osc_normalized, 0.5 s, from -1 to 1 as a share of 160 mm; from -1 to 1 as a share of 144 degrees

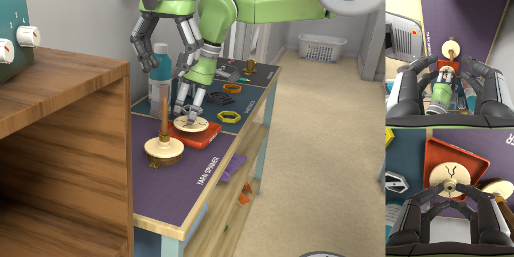R 514 51 52, 23 12 -97, -46 89 0, 19, tips 19 -17 146, 18 18 146, -18 6 141, -18 -6 141. L 474 179 202, 1 0 -100, 97 25 1, 45, tips 18 31 146, 18 -31 146, -18 -31 147, -18 31 146. Camera 83 694 386, 48 -76 -43, -83 -55 5

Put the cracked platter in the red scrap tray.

[-0.004, 0.013, -0.132, -0.001, -0.002, 0.000, 0.93, 0.005, -0.067, 0.033, 0.013, 0.100, 0.053, 0.000, 0.040, 0.025, 0.000, -0.040, 0.025, -0.041, 0.095, 0.017, 0.000, 0.002, 0.016, 0.29, 0.000, 0.000, 0.000, 0.000, 0.000, 0.000, 0.000, 0.000, 0.000, 0.000, 0.000, 0.000]
